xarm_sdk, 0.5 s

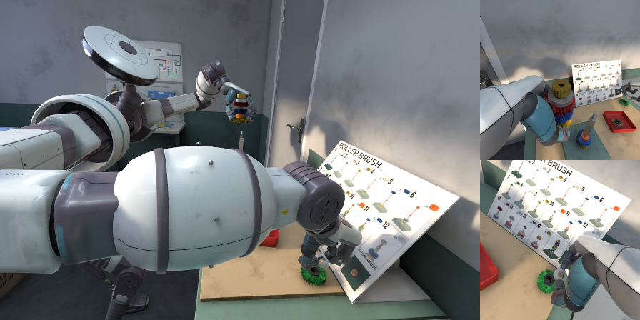R 737 -511 890, -3 13 -99, 98 20 0, 14, tips 24 34 133, 26 81 135, 9 54 84. L 591 47 1125, 0 -52 -85, -100 1 0, 47, tips 21 -24 153, 30 -92 155, 6 -92 154. Base. Camera 494 -872 1262, 11 94 -33, 99 -10 5
right.set_servo_cartesian([736.6, -511.3, 889.8, -179.9, -7.8, 101.7])
right.set_gripper_position(99)
right.move_thumb(24.3, 33.6, 133.5)
right.move_index(25.7, 81.4, 135.3)
right.move_middle(8.6, 54.3, 83.8)
left.set_servo_cartesian([591.2, 47.0, 1125.2, -180.0, -31.7, -90.5])
left.set_gripper_position(338)
left.move_thumb(21.3, -24.3, 153.0)
left.move_index(29.7, -91.6, 154.7)
left.move_middle(5.5, -92.2, 154.3)
base.move(0.0, 0.0, 0.0)

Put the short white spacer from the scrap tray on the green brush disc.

right.set_servo_cartesian([732.9, -497.2, 862.4, -178.5, -7.6, 100.7])
right.set_gripper_position(75)
right.move_thumb(24.4, 35.8, 133.1)
right.move_index(26.1, 78.5, 134.2)
right.move_middle(8.6, 54.4, 84.0)
left.set_servo_cartesian([591.1, 47.3, 1126.1, -179.9, -31.7, -90.5])
left.set_gripper_position(231)
left.move_thumb(24.4, -60.2, 143.0)
left.move_index(28.9, -67.7, 148.7)
left.move_middle(6.2, -79.0, 151.1)
base.move(0.2, 0.0, 0.0)
